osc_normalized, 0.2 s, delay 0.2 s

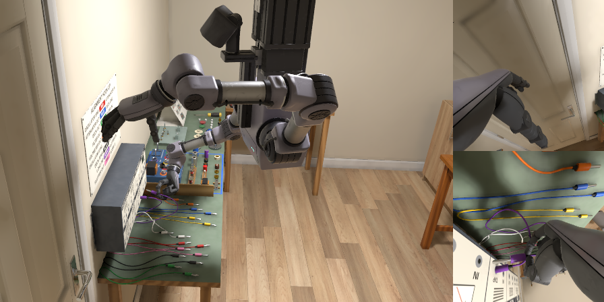R 383 -398 931, 75 66 -7, -37 34 -86, 0, tips 13 38 109, 21 51 110, 5 45 62, -12 43 56, -28 40 51. L 503 367 1621, 13 -18 -98, -98 15 -16, 96, tips 15 12 123, 26 -105 124, 5 -106 125, -16 -106 122, -40 -102 103. Base. Camera 527 1375 2103, -23 -86 -47, -97 23 4

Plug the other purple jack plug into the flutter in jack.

[0.059, -0.006, -0.001, 0.035, 0.025, -0.110, 1.00, 0.000, 0.000, 0.000, 0.000, 0.000, 0.000, 0.000, 0.000, 0.000, 0.000, 0.000, 0.000, 0.000, 0.000, 0.000, 0.000, 0.000, 0.000, 0.000, 0.000, 0.000, -1.00, 0.000, 0.000, 0.000, 0.000, 0.000, 0.000, 0.000, 0.000, 0.000, 0.000, 0.000, 0.000, 0.000, 0.000, 0.000, 0.000, 0.000, 0.000]
